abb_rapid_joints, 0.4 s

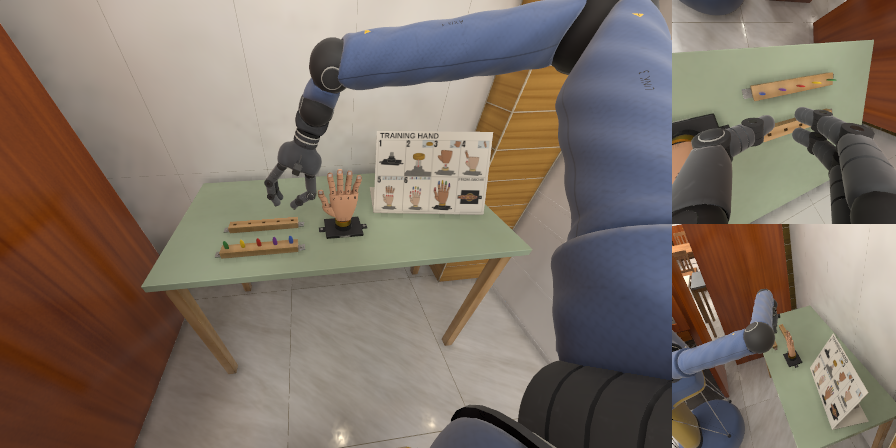R joints 121 41 -111 115 -57 19 102, 728 -80 177, 11 36 -93, 36 86 37, 24, tips 0 -24 176, 15 23 178, -15 23 178. Torso joints 496. Base. Head -18 39. Camera 137 -32 562, 73 -24 -64, -32 -95 0
MoveAbsJ [121.0,40.5,-111.3,114.6,-56.8,19.5,102.2], vmax, fine, tool0;
g_MoveTo 24.3;
Set_thumb [0.0,-23.9,176.1];
Set_index [15.2,23.2,177.6];
Set_middle [-15.2,22.7,177.8];
Set_torso [496.2];
Set_base [0.0,0.0,0.0];
Set_head [-18.5,39.3];

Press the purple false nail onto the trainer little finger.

MoveAbsJ [110.3,44.8,-107.7,120.0,-45.4,7.5,128.1], vmax, fine, tool0;
g_MoveTo 24.7;
Set_thumb [0.0,-23.8,175.5];
Set_index [15.2,23.3,177.7];
Set_middle [-15.2,23.0,177.6];
Set_head [-18.4,39.2];
